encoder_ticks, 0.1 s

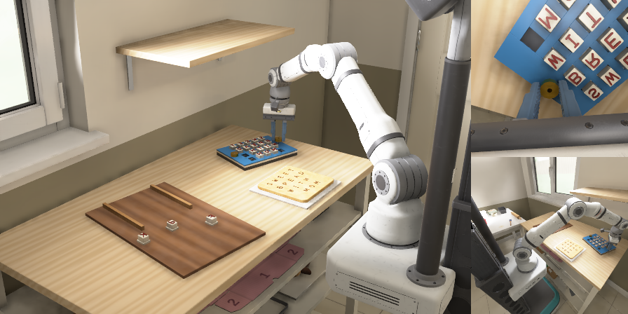R joints 32 49 69 0 62 -147, 629 -357 46, 0 0 -100, 91 42 0, 26. Torso joints 405. Base. Camera -370 1370 834, 52 -76 -40, -82 -57 0
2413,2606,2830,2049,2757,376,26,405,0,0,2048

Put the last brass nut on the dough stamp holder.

2413,2609,2835,2050,2748,376,0,405,0,0,2048
